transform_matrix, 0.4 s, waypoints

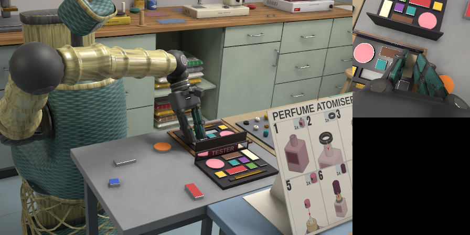R 449 223 43, 48 9 -87, -4 -99 -13, 25. Camera 1392 -483 641, -76 50 -42, 54 84 5
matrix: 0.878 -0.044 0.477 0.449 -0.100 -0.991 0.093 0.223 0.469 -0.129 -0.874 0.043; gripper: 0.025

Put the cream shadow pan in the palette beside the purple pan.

matrix: 0.880 -0.045 0.472 0.449 -0.097 -0.992 0.087 0.222 0.464 -0.122 -0.877 0.043; gripper: 0.033
